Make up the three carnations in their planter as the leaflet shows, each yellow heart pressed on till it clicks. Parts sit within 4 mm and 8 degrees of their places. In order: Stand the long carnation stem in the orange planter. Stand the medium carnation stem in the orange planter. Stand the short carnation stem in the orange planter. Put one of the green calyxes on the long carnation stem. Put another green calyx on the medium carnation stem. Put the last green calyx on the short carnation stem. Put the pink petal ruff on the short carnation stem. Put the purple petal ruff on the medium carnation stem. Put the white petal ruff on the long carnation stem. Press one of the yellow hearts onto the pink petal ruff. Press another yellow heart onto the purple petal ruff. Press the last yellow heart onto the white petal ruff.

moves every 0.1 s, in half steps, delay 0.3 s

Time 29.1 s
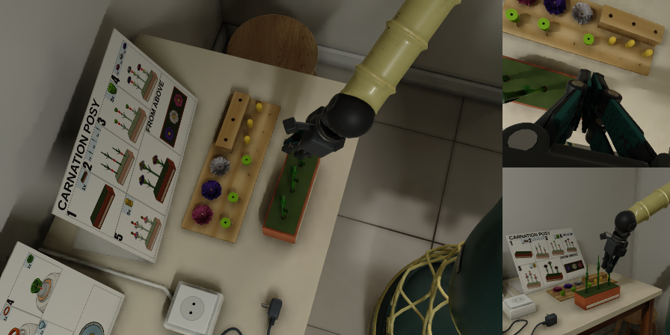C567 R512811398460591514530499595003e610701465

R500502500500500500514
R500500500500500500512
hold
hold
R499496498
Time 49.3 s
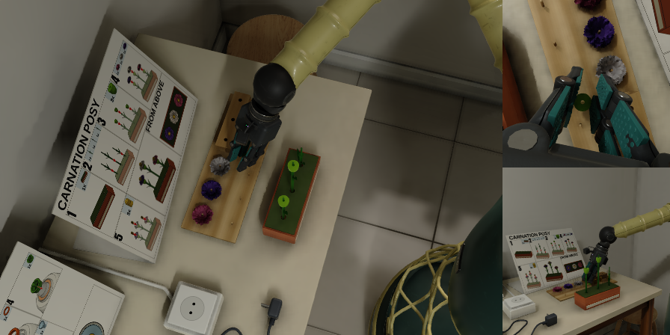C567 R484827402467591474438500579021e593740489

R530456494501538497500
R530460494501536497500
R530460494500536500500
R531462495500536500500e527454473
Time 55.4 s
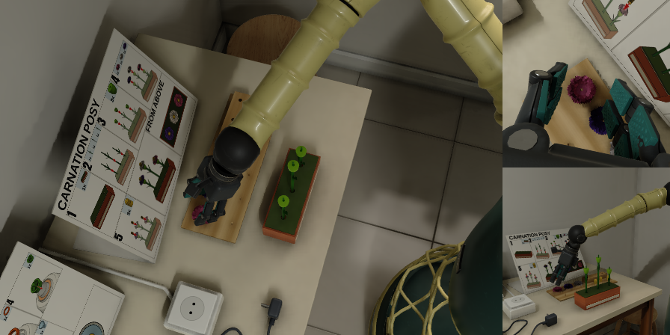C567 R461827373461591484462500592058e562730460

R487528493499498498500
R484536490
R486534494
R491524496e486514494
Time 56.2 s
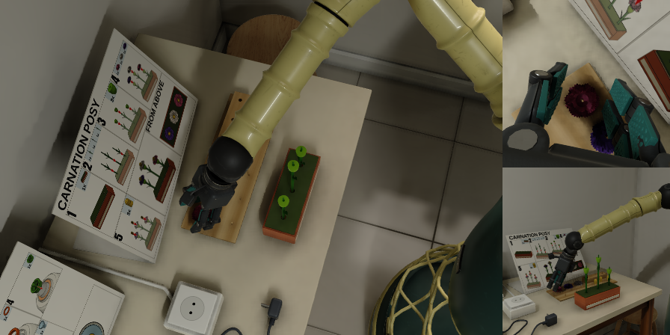C567 R457835371462591483461501592058e557734458

R500502500500500500460
R500500500500500500460
R499500498500500500460
R501498497500500500490
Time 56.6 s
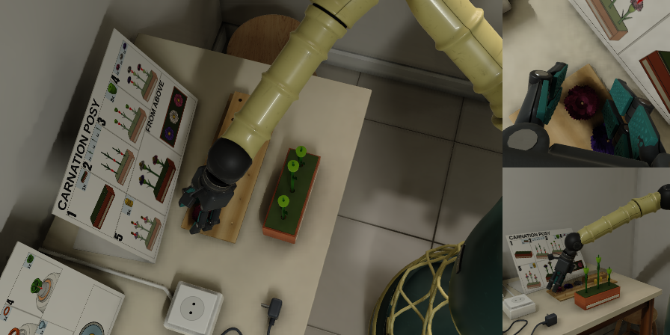C567 R457836371462591483461500592058e557734458

R500500500500500500490
R500500500500500500490
hold
hold
hold
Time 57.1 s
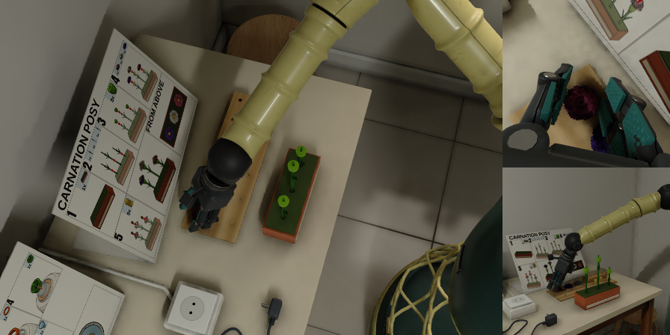C567 R457836371462591483461500592046e557734458

hold
R502476499
R504454500500502500500e518484504
R518436509500506500500e532472511
R531432522500512500500e548462516
R548430532500516500500e562454520
R559432537500520500500e572452522
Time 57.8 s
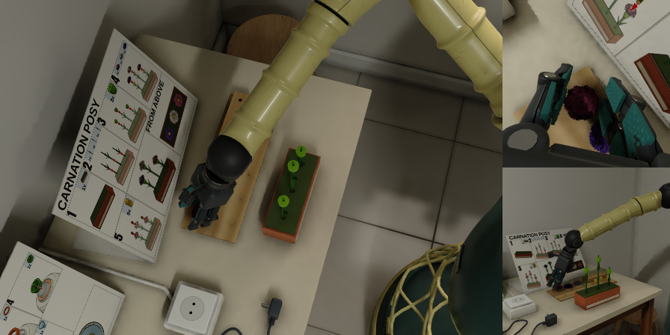C567 R458830371462591484462501592046e561730459

R565434541502524499500e576450522
R568436542502526499500e579452518
R571438543501528497500e581454518
R574442544501528497500e582458517
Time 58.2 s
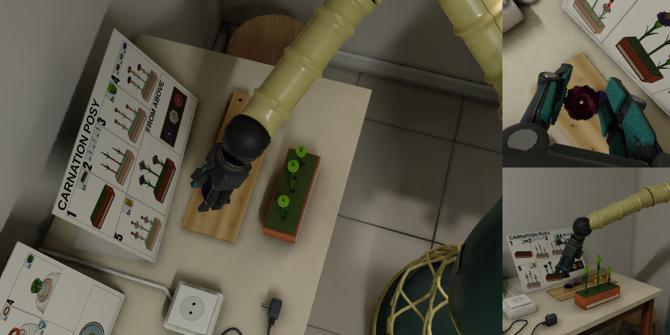C567 R468815379459590489474500597046e576720464

R575444543501528497500e586462515
R577446542502528499500e586468515
R579450541502528499500
R582454539501526497500
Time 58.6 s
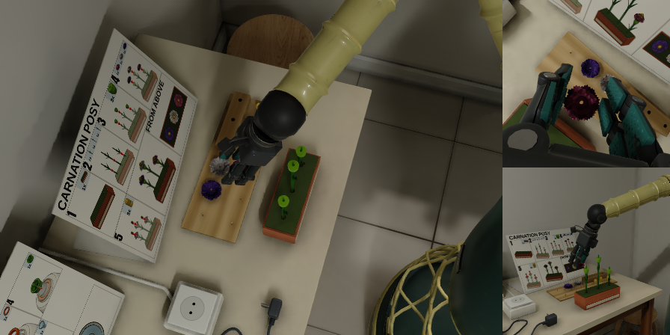C567 R484802388458591497494500600046e594711468

R583464532499522498500
R580478525501518497500e572492518
R560500508501512497500e542496508
R538516494501508497500e517494498
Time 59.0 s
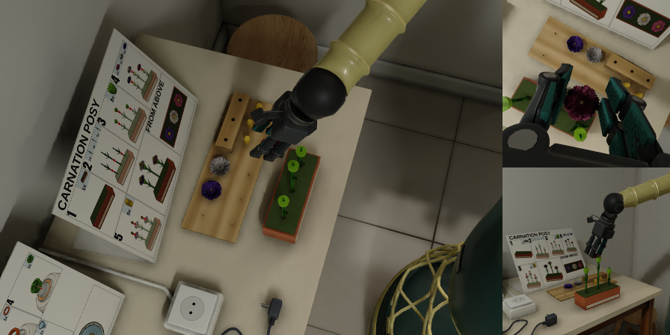C567 R501791396458591506513500599046e613706471

R518516491
R506506495500502500500
hold
R500500500
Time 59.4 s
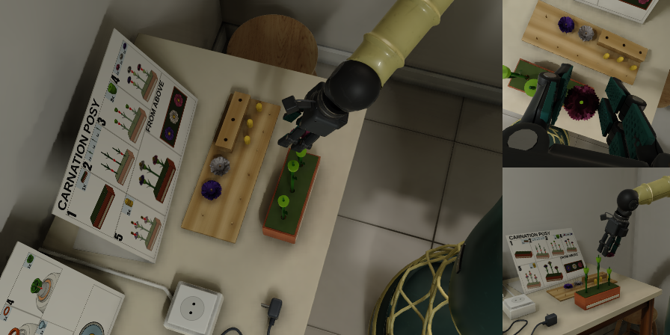C567 R512792398459591509521500598046e619705472

hold
R496508502
R496516504
R497520504
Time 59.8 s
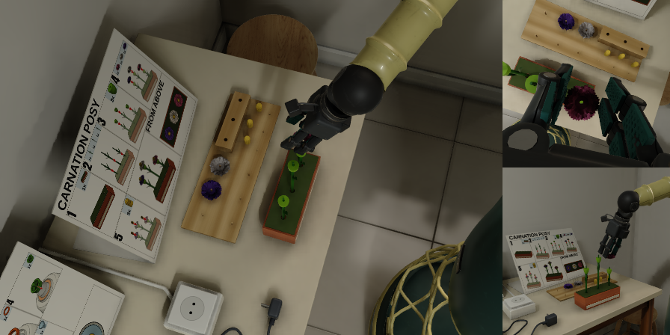C567 R513792398459591509522500598046e619705472

R500522500
R500526500
R500530500e486506503
R500528500e484508504
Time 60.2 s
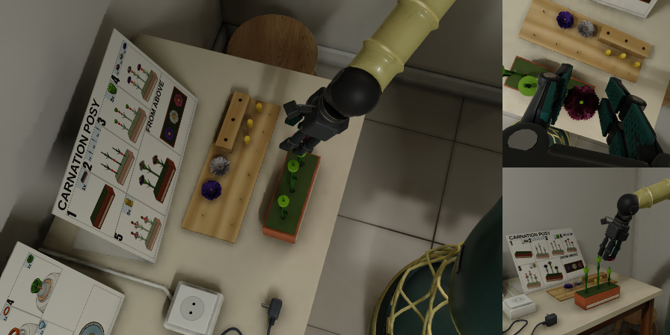C567 R512796398459591509522500598046e618706472

R500524500e487506502
R501518497
R501516497
R500514500
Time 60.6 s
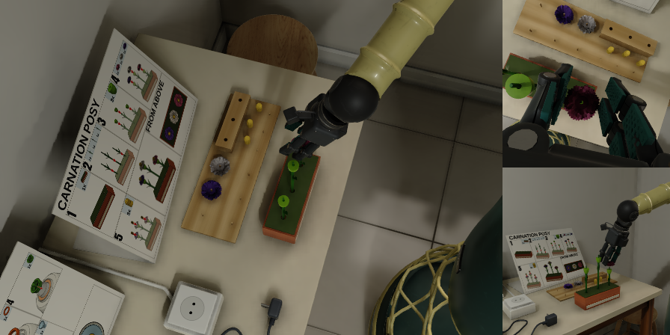C567 R512802398459591509522500598046e615707473

R500512500
R500506500
hold
hold
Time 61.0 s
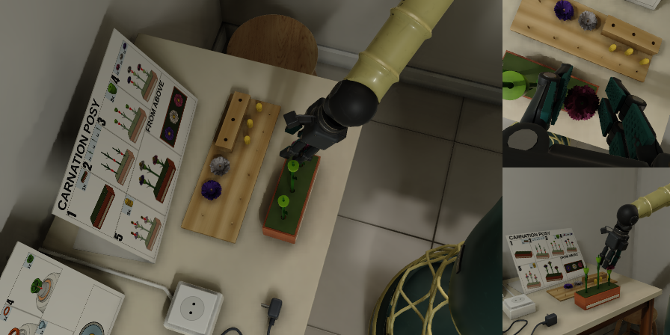C567 R512805398459591509522500598046e613707472

hold
R499500498500500500515
R499500498500500500510
hold
hold
